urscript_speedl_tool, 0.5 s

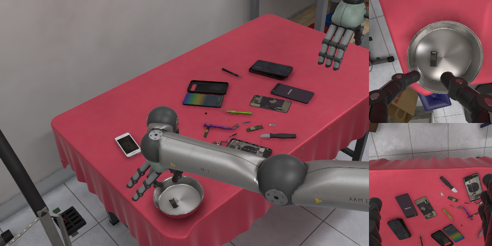R 384 570 933, 0 100 0, -75 0 -66, 126, tips 0 -75 145, 23 74 147, 0 74 147, -23 74 147. L -133 804 713, -9 99 9, 91 4 41, 26, tips 0 23 145, 23 -103 129, 0 -21 146, -23 -103 129. Camera 923, -7 64 76, 99 11 0

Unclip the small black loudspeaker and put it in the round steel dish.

speedl(in_tool([0.000, 0.000, 0.000, 0.00, 0.00, 0.00]), a=5) # right
rq_move(0) # right
set_thumb([0.000, 0.000, 0.000]) # right
set_index([0.000, 0.000, 0.000]) # right
set_middle([0.000, 0.000, 0.000]) # right
set_ring([0.000, 0.000, 0.000]) # right
speedl(in_tool([0.001, 0.003, -0.001, 0.00, 0.00, 0.00]), a=5) # left
rq_move(203) # left
set_thumb([0.000, 0.000, 0.000]) # left
set_index([0.000, 0.000, 0.000]) # left
set_middle([0.000, 0.000, 0.000]) # left
set_ring([0.000, 0.000, 0.000]) # left
